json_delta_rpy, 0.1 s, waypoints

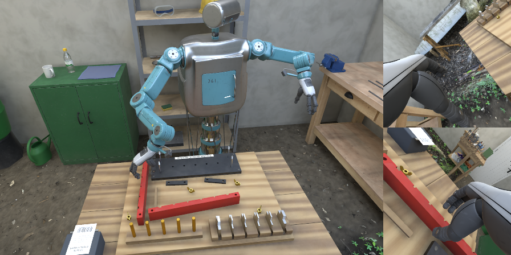R 510 -478 951, -1 0 -100, -1 -100 0, 46, tips 15 16 124, 21 77 125, 4 77 125. L 426 333 1108, 0 0 -100, -100 0 0, 96, tips 15 12 123, 21 -106 124, 4 -106 125. Base. Camera 1318 -456 1716, -81 20 -56, 25 97 -3

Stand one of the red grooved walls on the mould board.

{"right": {"position": {"x": 8.7, "y": -13.4, "z": -13.2}, "rotation": {"roll": -0.3, "pitch": -0.3, "yaw": -8.2}, "thumb": {"thumb_x": 0.1, "thumb_y": -0.3, "thumb_z": 0.0}, "index": {"index_x": 0.0, "index_y": -0.5, "index_z": 0.1}, "middle": {"middle_x": 0.0, "middle_y": -0.3, "middle_z": 0.1}}, "left": {"position": {"x": -0.5, "y": 0.6, "z": 0.8}}, "base": {"forward": -0.2, "left": -0.2, "turn_left": 0.0}}
